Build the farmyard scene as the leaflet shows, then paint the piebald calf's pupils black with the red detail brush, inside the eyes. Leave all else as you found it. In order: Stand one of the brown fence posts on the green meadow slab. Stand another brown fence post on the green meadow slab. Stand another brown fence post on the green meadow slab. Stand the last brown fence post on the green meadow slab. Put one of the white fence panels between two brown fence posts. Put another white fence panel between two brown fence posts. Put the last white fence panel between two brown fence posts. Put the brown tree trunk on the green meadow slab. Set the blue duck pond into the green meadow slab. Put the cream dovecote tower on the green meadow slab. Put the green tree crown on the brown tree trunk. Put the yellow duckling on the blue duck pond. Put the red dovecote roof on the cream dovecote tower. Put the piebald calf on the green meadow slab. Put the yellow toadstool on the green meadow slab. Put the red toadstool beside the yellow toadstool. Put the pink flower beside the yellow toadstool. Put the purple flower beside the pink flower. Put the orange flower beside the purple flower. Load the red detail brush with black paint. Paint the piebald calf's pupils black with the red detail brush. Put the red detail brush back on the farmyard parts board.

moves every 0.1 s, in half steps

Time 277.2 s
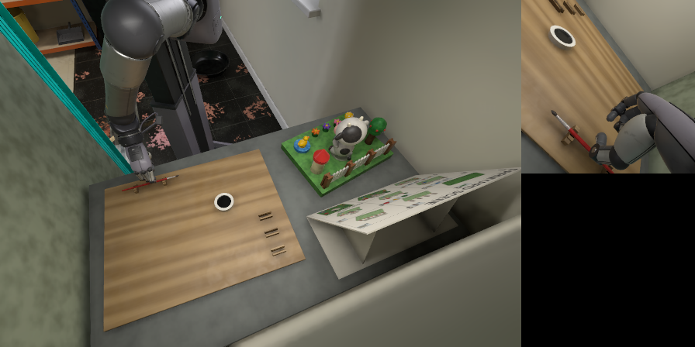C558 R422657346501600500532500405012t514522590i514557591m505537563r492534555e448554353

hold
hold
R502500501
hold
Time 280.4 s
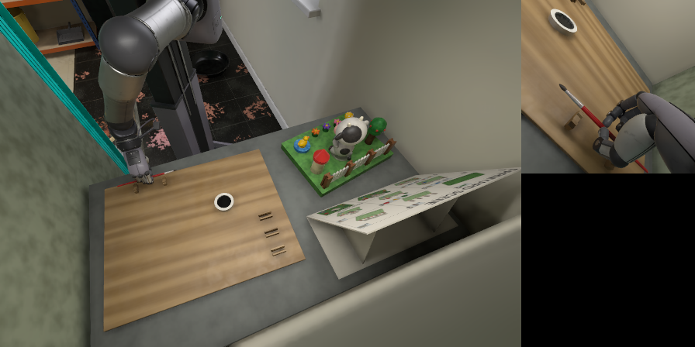C558 R417663347500600500531500405000t515530590i516544592m505537556r492535549e446559352

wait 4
R503498502
hold
hold
hold
R510472493492498507500e512470507
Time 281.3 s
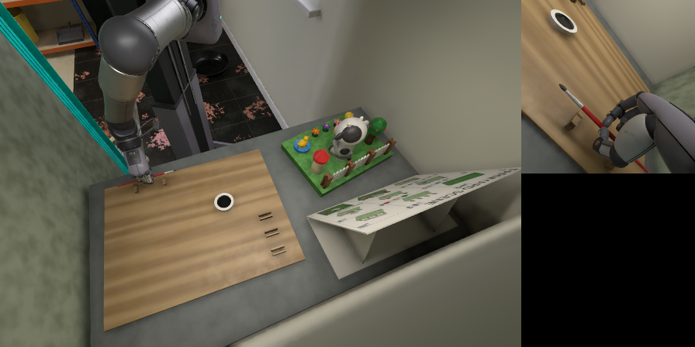C558 R417663347500600500531500405000t515530590i516544592m505537555r492535549e446559352

R520446483486494515500e534446515
R531436471479492525500e546434522
R538442466476490532500
R541450461474490535500
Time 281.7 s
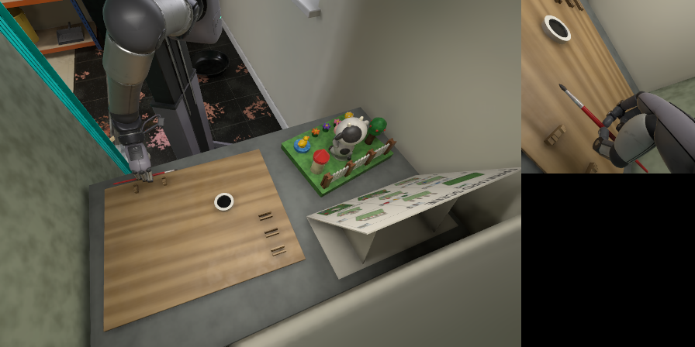C558 R421654342488599489535494407000t515530590i516544592m505537555r492535549e452549355

R543454459474488535500
R543456459472488534500
R544458461471488536500
R550466460471488536500
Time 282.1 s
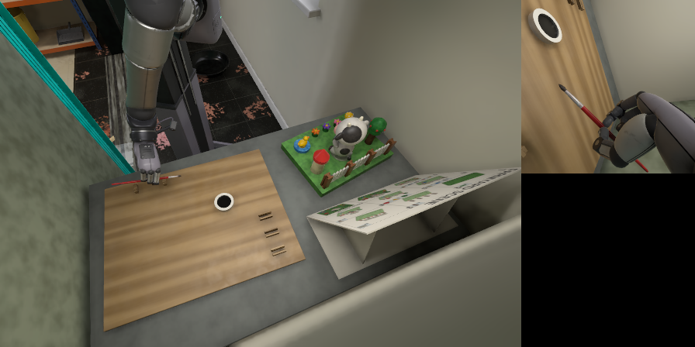C558 R427647335471592474543489410000t515530590i516544592m505537555r492535549e462542360

R556474462473490537500
R565486466473490537500
R570494472474490538500
R576500482476492539500
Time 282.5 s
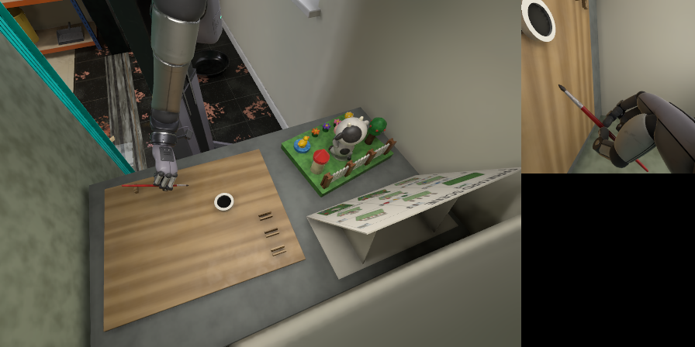C558 R436642328454578458551485416000t515530590i516544592m505537555r492535549e471542363

R578502488476492539500e550526510
R580504497476494539500e550530510
R580504502476494539500e552536511
R581504505477494541500e556540515
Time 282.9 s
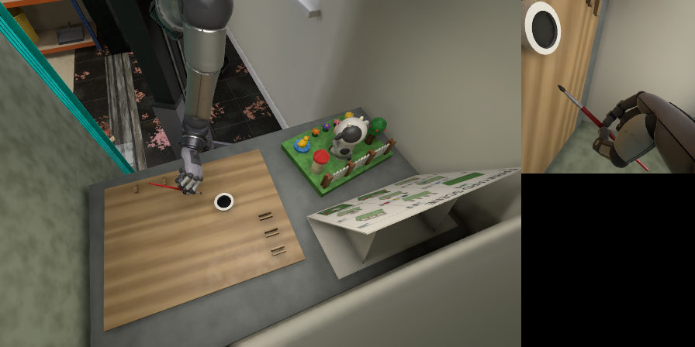C558 R451642325438555444560486421000t515530590i516544591m505537555r492535549e480547365

R581504508477494541500
R581504508477494541500
R579506511479496539500
R572518514481496536500
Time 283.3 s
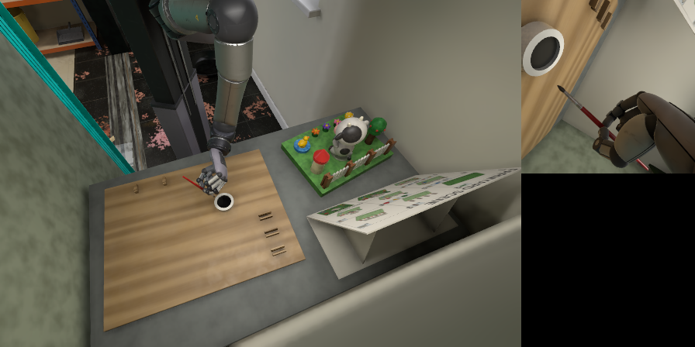C558 R465642325430530436565491425000t515530590i516544591m505537555r492535549e491555368

R561528515485498531500
R539526511490498520500
hold
hold
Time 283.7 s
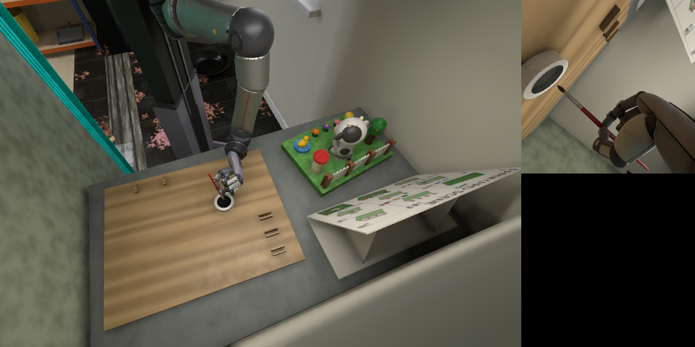C558 R473646327427516434567496426000t515530590i516544591m505537555r492535549e498564372

hold
hold
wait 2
R498498503
R498498503499500502500
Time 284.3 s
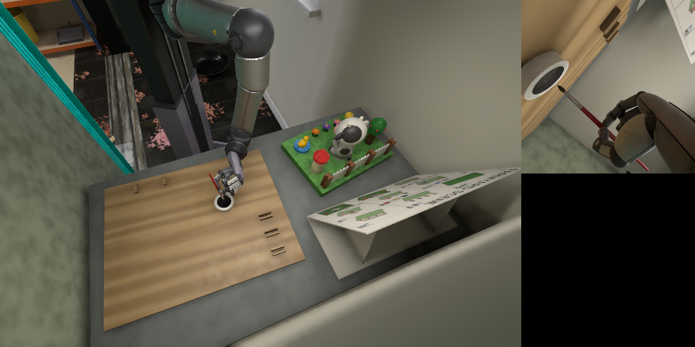C558 R473646327427516433567496426000t515530590i516544592m505537555r492535549e498564372

hold
hold
hold
R500508500
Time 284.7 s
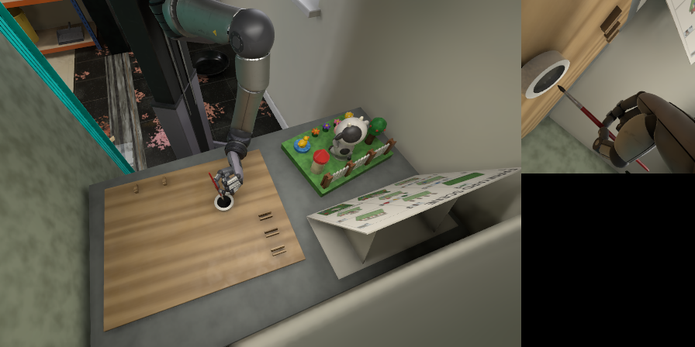C558 R473646327427515433567496426000t515530590i516544592m505537555r492535549e498564372

R500518500
R500522500
R499518502
hold
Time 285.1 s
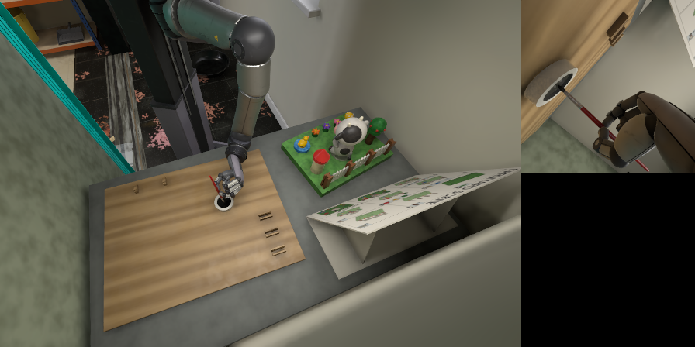C558 R473650327427515433567496426000t515530590i516544592m505537555r492535549e498568372

R500504503
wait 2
R499500502
hold
R499500502
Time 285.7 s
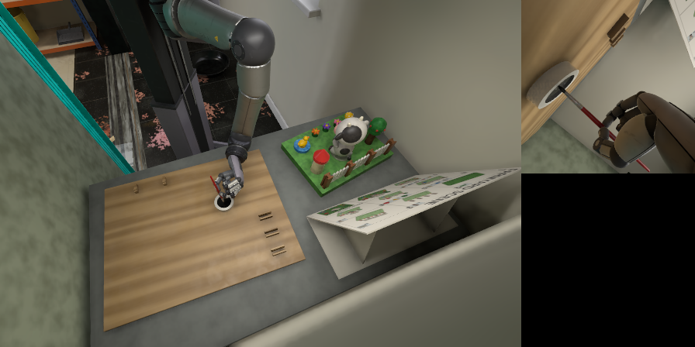C558 R473650327427515433567496426000t514530590i516544592m505537555r492535549e499569372

hold
hold
R511468506502502494500
R526440512505504486500e481424498
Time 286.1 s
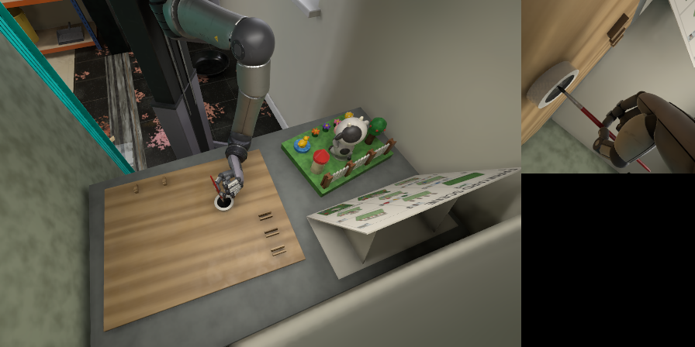C558 R473650327427515433567496426000t514530590i516544592m505537555r492535549e498567372

R552434521509506477500
R569450528513506470500
R582466531515508464500
R587474534517508460500
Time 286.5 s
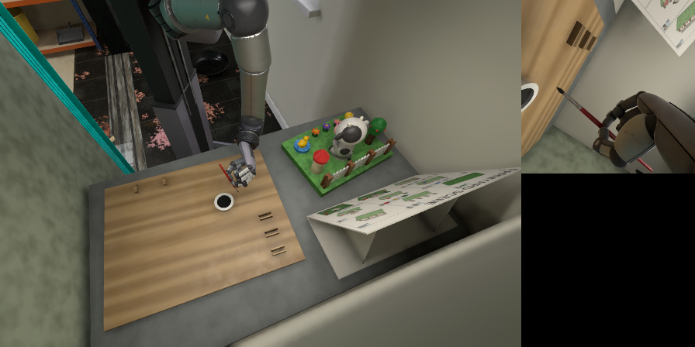C558 R482641330428530437564491423000t515530590i516544592m505537555r492535549e494552373

R587478537517510460500
R586480542517510460500
R584484545519512462500
R581488548519514462500
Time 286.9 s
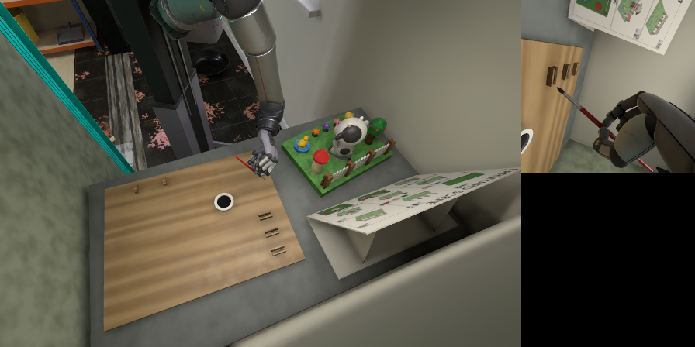C558 R500638338436555447555484418000t515530590i516544592m505537555r492535549e491545374

R579492551520514463500
R575494556520514463500
R571494562522516464500e491498496
R566494569523518465500
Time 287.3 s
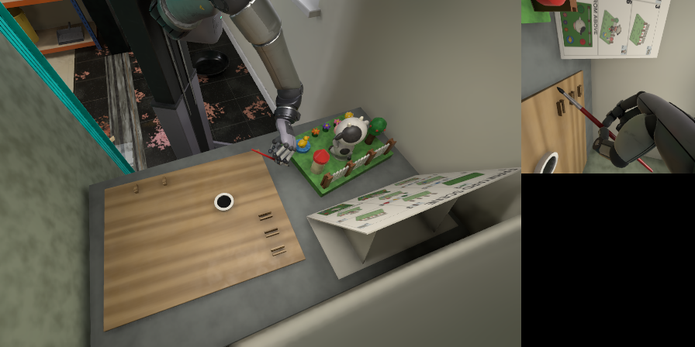C558 R512638346445572458545483412000t515530590i516544592m505537555r492535549e490543374

R559494571524520468500
R556494576524520468500
R550496580524520468500
R549496581525520469500
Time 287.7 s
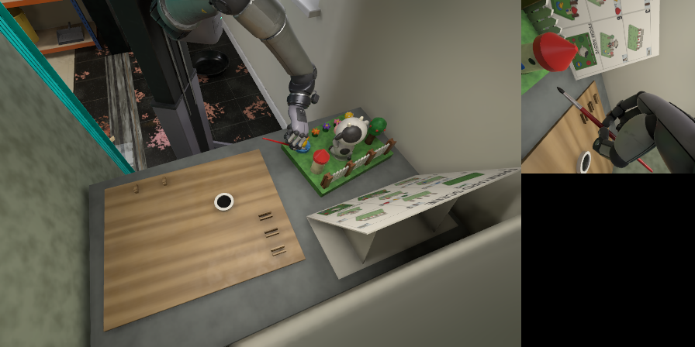C558 R524637361459588478529489405000t515530590i516544592m505537555r492535549e490543374

R549496581525520469500
R549496581525520469500
R548498583525520469500
R549498581525520469500
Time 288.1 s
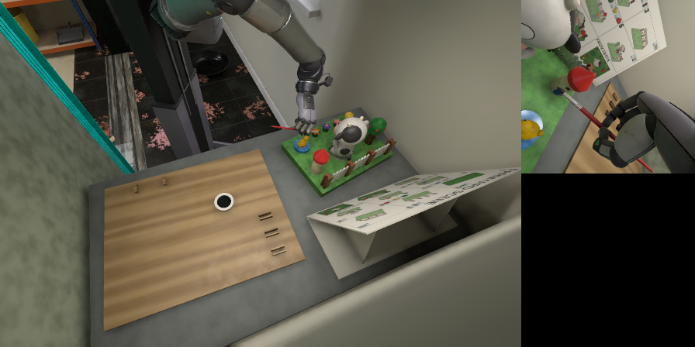C558 R533637373473596494518499402000t515530590i516544592m505537555r492535549e491544375

R552500571523518472500
R553500557521516475500
R538500536515512484500
hold
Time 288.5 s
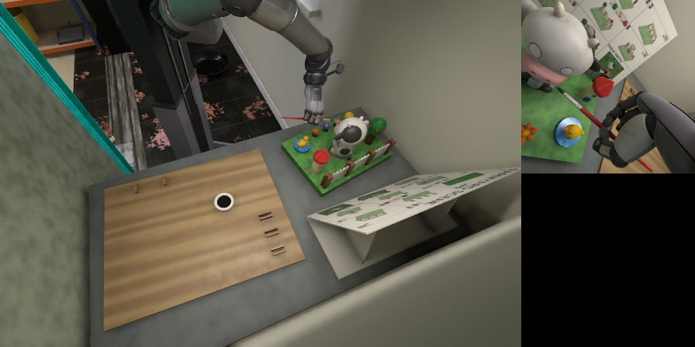C558 R542638385488599509508510401000t515530590i516544592m505537555r492535549e494545376

hold
hold
hold
R507496488
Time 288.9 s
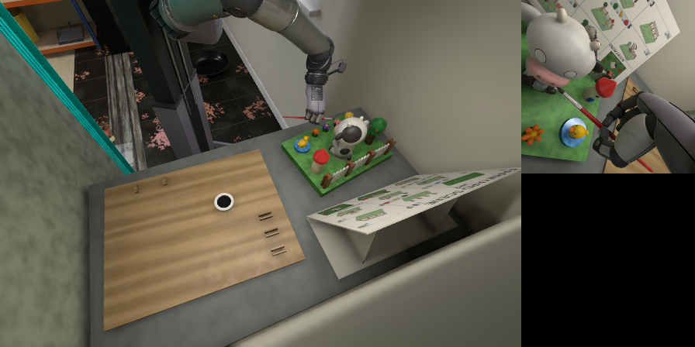C558 R544638386491599511506512401000t515530590i516544592m505537555r492535549e494545376

R513494472
R512494464
R507498468
R501500478498500499500
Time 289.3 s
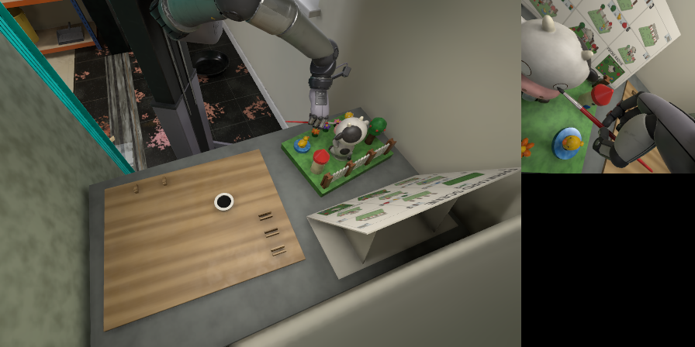C558 R546637380491599511506512401000t515530590i516544592m505537555r492535549e492546374

hold
R500498497
R498498499
R497498498
